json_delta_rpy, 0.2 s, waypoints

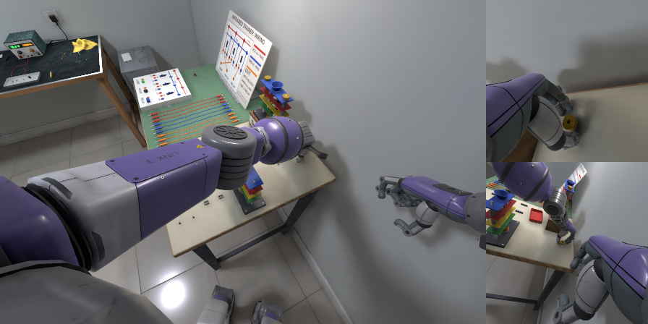R 327 -247 202, -7 16 -98, 91 42 0, 30, tips 16 16 107, 16 78 108, 6 44 74, -10 40 66. L 590 -82 15, 0 0 -100, -96 29 0, 36, tips 15 -22 124, 24 -72 125, 6 -73 125, -10 -40 66. Base. Camera 93 20 605, 56 16 -82, 27 -96 0

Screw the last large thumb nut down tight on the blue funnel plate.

{"right": {"thumb": {"thumb_x": -0.6, "thumb_y": -0.2, "thumb_z": -0.5}, "index": {"index_x": -0.2, "index_y": 0.1, "index_z": 0.0}, "middle": {"middle_x": 0.0, "middle_y": 0.1, "middle_z": 0.0}, "ring": {"ring_x": 0.0, "ring_y": 0.0, "ring_z": 0.1}}, "left": {"position": {"x": 0.2, "y": 0.5, "z": -0.1}, "rotation": {"roll": 0.1, "pitch": 0.0, "yaw": 0.0}, "grip": 0.32, "thumb": {"thumb_x": 0.0, "thumb_y": -4.0, "thumb_z": 0.0}, "index": {"index_x": 0.0, "index_y": 4.0, "index_z": 0.0}, "middle": {"middle_x": 0.0, "middle_y": 5.0, "middle_z": 0.0}, "ring": {"ring_x": -0.5, "ring_y": -0.1, "ring_z": -0.7}}, "base": {"forward": -0.1, "left": 0.0, "turn_left": 0.0}}
